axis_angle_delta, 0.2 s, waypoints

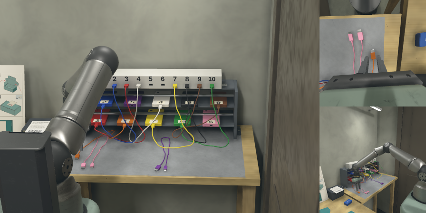R 600 86 42, -14 -1 -99, -6 100 0, 23. Camera -1126 -412 978, 91 9 -40, 9 -100 -3

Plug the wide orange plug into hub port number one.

position: 0.1 0.1 -1.1; rotation: -0.52 0.37 -0.77 0.4
